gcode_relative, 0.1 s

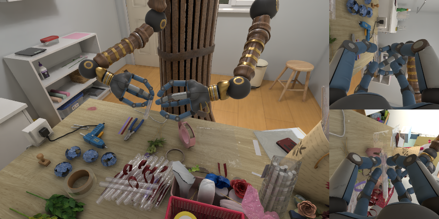R 236 -413 924, 46 74 -49, 79 -10 60, 24, tips 0 -23 178, 21 0 178, 1 21 177, -20 -1 178. L 360 -399 966, -48 -84 -26, 52 -51 68, 52, tips 0 36 179, 35 0 179, 0 -35 179, -36 0 178. Camera 868 -619 1361, -72 32 -61, 43 90 -3

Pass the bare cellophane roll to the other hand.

T1 G91 G1 X0.9 Y1.3 Z5.6 A2.0 B-1.3 C0.5 S9.7
T1 M100 (ring) -0.1 1.2 0.0
T2 G91 G1 X-0.4 Y-0.9 Z-0.5 A0.0 B0.0 C0.0 S51.4
